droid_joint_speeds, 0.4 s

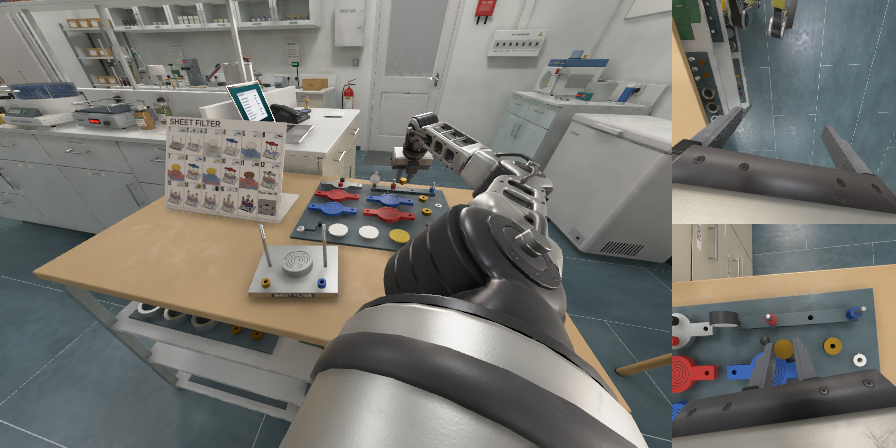R joints 118 109 -103 64 -113 74 20, 210 -809 887, 19 -40 -90, -90 -43 0, 25. L joints 136 40 -99 82 123 -115 47, 407 224 1171, 0 0 -100, 0 100 0, 110. Torso joints 323. Base. Head -62 36. Camera 81 -78 1212, 38 -71 -59, -88 -47 0

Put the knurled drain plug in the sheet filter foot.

[-0.03, 0.14, 0.06, 0.79, -0.11, 0.28, 0.49, 1.00, 0.00, 0.00, 0.00, 0.00, 0.00, 0.00, 0.00, 0.00, 0.000, 0.000, 0.000, 0.000, 0.00, 0.00]
